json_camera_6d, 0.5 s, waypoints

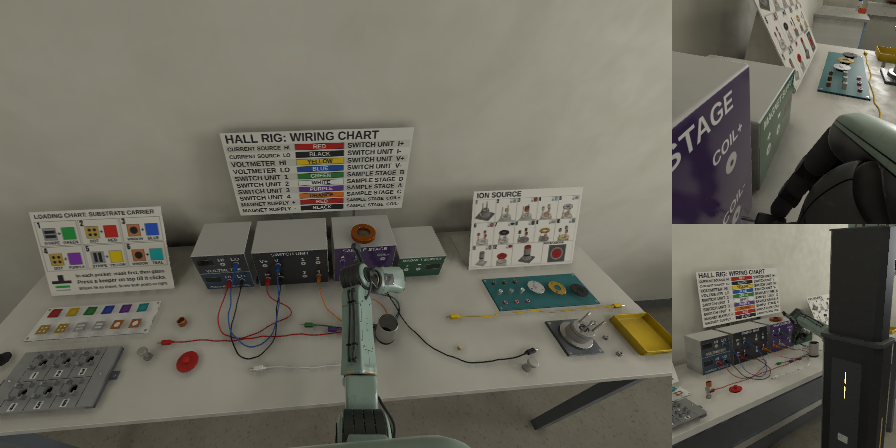R 168 193 957, -3 31 95, 100 -2 4, 0, tips 20 43 149, 22 69 151, 8 54 75, -13 52 67. Base. Head 86 42. Camera 841, 0 -74 -67
{"arm": {"position": [0.168, 0.193, 0.957], "rotation": [-0.034, -0.951, 0.308, 0.999, -0.023, 0.039], "gripper": 0.000, "thumb": [0.020, 0.043, 0.149], "index": [0.022, 0.069, 0.151], "middle": [0.008, 0.054, 0.075], "ring": [-0.013, 0.052, 0.067]}, "base": [0.000, 0.000, 0.000], "head": [1.499, 0.732]}

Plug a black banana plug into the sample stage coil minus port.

{"arm": {"position": [0.168, 0.186, 0.964], "rotation": [-0.034, -0.951, 0.308, 0.999, -0.023, 0.039], "gripper": 0.000, "thumb": [0.022, 0.053, 0.146], "index": [0.023, 0.059, 0.148], "middle": [0.008, 0.054, 0.075], "ring": [-0.013, 0.052, 0.068]}, "base": [0.000, 0.000, 0.000], "head": [1.499, 0.732]}
